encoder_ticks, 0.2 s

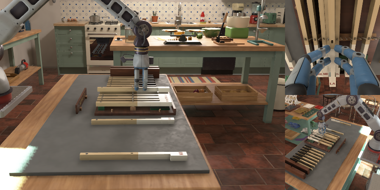R joints -7 42 87 0 52 -83, 904 80 922, -1 -1 -100, -1 100 -1, 7, tips 18 -11 146, 18 11 146, -18 11 146, -18 -12 146. Torso joints 409. Base. Camera 866 -1159 1286, 4 95 -31, 100 -4 1
1963,2526,3036,2044,2640,1104,7,18,-11,146,18,11,146,-18,11,146,-18,-12,146,409,0,0,2048

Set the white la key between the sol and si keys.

1929,2537,3020,2048,2646,1136,0,18,3,139,18,-9,135,-18,-10,136,-18,10,136,409,0,0,2048
